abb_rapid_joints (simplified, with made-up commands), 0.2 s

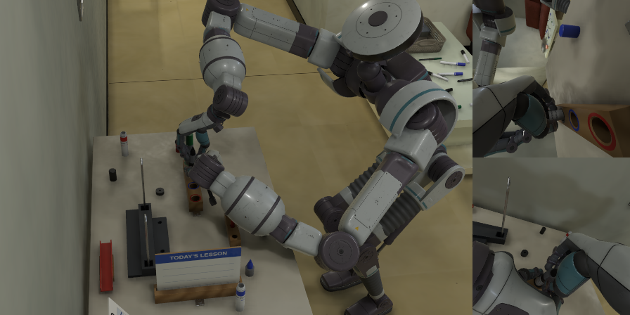R joints 146 36 -108 115 -109 96 -59, 726 -114 120, 0 2 -100, 72 -69 -1, 16, tips 21 39 152, 34 74 154, 8 77 154. L joints 89 23 -46 94 106 -78 -119, 728 -111 71, 34 -74 -58, 91 42 0, 15, tips 21 -40 153, 34 -77 154, 10 -75 154. Torso joints 288. Base. Camera 1307 1384 1384, -35 -70 -62, -91 41 4
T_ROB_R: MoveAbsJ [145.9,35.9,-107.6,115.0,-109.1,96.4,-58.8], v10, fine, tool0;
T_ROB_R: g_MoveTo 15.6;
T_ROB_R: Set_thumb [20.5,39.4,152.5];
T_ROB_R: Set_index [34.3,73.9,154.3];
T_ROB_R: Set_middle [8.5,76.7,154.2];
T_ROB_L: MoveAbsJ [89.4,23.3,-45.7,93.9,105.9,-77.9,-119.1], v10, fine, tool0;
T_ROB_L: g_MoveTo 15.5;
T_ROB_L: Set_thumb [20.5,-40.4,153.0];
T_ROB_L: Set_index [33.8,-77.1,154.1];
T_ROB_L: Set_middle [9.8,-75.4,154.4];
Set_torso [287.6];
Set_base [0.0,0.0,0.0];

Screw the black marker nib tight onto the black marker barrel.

T_ROB_R: MoveAbsJ [147.5,30.3,-110.5,109.2,-99.6,103.1,-42.7], v150, fine, tool0;
T_ROB_R: g_MoveTo 15.4;
T_ROB_R: Set_thumb [22.1,38.8,152.5];
T_ROB_R: Set_index [34.3,75.0,154.3];
T_ROB_R: Set_middle [8.3,77.4,154.0];
T_ROB_L: MoveAbsJ [89.2,23.4,-45.6,94.0,105.8,-77.8,-119.1], v10, fine, tool0;
T_ROB_L: g_MoveTo 0.8;
T_ROB_L: Set_thumb [24.8,-64.7,144.6];
T_ROB_L: Set_index [31.5,-63.8,149.3];
T_ROB_L: Set_middle [8.3,-64.2,149.8];
Set_base [-0.1,-0.1,0.0];
